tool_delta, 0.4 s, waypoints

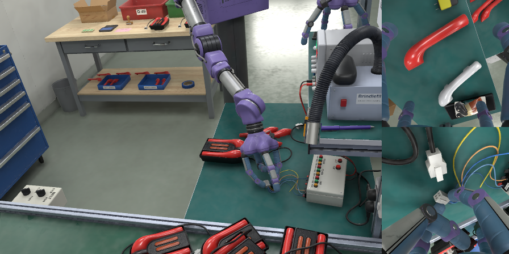R 147 905 1021, 10 86 -49, 17 -50 -85, 56, tips 0 34 122, 19 0 181, 0 110 179, -14 0 180. L 446 503 1292, 0 100 0, -100 0 -6, 195, tips 0 110 179, 110 0 179, 0 -110 179, -110 0 179. Camera 926, -7 53 84, 99 13 0

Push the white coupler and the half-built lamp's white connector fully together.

R511489491491486520501t500500502i496500499m500500501r505500497 L500500500
